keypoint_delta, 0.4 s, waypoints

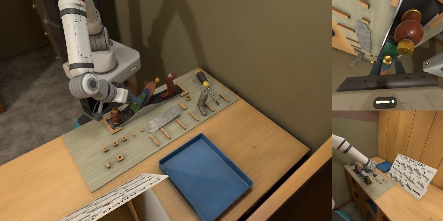R -118 612 586, 56 71 42, -80 34 50, 34. Camera 1510, 1 75 66, 100 -1 0

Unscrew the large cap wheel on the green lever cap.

R501500500486520483510480517
